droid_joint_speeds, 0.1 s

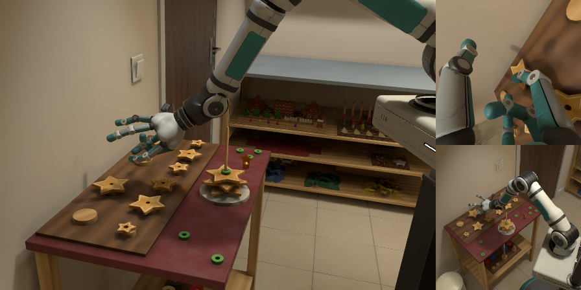R joints 23 52 100 -31 -29 -126, 750 -230 124, 81 -8 -58, -41 63 -66, 77, tips 0 -93 146, 23 -8 147, -13 -17 93, -15 20 147, -86 -28 147. Torso joints 793. Base. Camera 684 790 566, -14 -91 -38, -99 14 4

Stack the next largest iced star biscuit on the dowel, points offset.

[-0.20, 0.38, -0.32, 0.85, -0.07, -0.48, 0.51, 0.000, 0.000, 0.000, 0.000, 0.000, 0.000, 0.000, 0.000, 0.000, 0.000, 0.000, 0.000, 0.000, 0.000, 0.000, 0.001, 0.000, 0.000, 0.00]
